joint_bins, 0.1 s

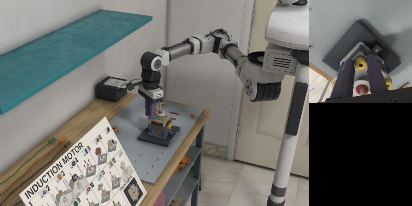R joints 55 97 -88 121 97 -87 11, 651 42 939, 0 1 -100, 82 -57 0, 21. Torso joints 645. Base. Camera 102 1380 1733, 33 -83 -46, -93 -38 2

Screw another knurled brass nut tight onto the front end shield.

129 127 129 129 128 128 83 48 127 128 128 128
